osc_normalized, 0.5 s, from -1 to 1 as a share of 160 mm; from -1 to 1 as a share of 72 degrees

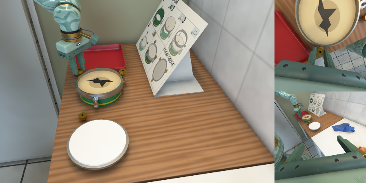R 361 -186 276, 35 81 -47, 94 -34 11, 110. L 343 532 76, 0 1 -100, -53 -85 -1, 24. Base. Camera 570 -143 504, -1 79 -62, 100 2 0

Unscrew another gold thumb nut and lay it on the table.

[0.000, 0.000, 0.000, 0.000, 0.000, 0.000, -1.00, 0.000, 0.002, -0.001, -0.006, -0.009, 0.800, 0.72, 0.000, 0.000, 0.000]
